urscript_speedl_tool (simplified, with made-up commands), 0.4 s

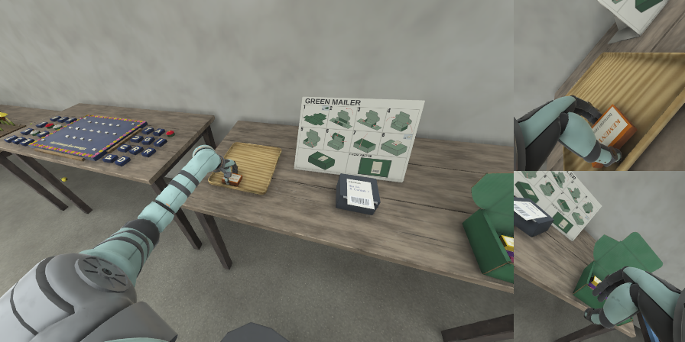R 484 403 74, 8 99 12, 56 -14 82, 22, tips 13 22 104, 18 57 105, 4 57 105. L -149 557 566, 0 100 0, -38 0 -92, 48, tips 13 -6 105, 18 -67 106, 4 -66 106. Base. Head 31 36. Camera 1357, -5 68 73, 100 7 0

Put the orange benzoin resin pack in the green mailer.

right: speedl(in_tool([0.000, 0.000, 0.000, 0.00, 0.00, 0.00]), a=5)
right: rq_move(186)
right: set_thumb([0.000, 0.000, 0.000])
right: set_index([0.000, 0.000, 0.000])
right: set_middle([0.000, 0.000, 0.000])
left: speedl(in_tool([0.000, 0.000, 0.000, 0.00, 0.00, 0.00]), a=5)
left: rq_move(151)
left: set_thumb([0.000, -0.006, 0.000])
left: set_index([0.000, 0.011, 0.000])
left: set_middle([0.000, 0.000, -0.001])
set_base([0.000, 0.000, 0.000])
set_head([0.00, 0.00])
